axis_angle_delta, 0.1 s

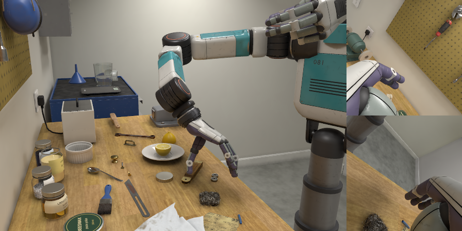R 443 -123 82, 23 21 -95, -66 75 0, 93, tips 15 -9 122, 21 103 119, 4 104 123, -13 104 120, -28 101 99. L 438 10 451, 38 -87 -31, -88 -45 17, 93, tips 15 10 122, 24 -103 119, 6 -105 123, -9 -31 78, -19 -32 71. Camera 1012 337 445, -66 -70 -28, -73 68 1

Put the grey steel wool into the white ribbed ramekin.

right position: 0.4 0.2 -2.0; rotation: -1.00 0.00 -0.01 0.4; gripper: 8.1; thumb: 0.0 1.0 0.0; index: 0.0 -0.9 0.3; middle: 0.0 -1.0 0.0; ring: 0.0 -1.0 0.0; little: 0.0 -0.7 0.4
left position: 0.0 0.0 0.0; thumb: 0.0 0.0 0.0; index: 0.0 0.0 0.0; middle: 0.0 0.0 0.0; ring: 0.0 0.0 0.0; little: 0.1 0.0 0.0
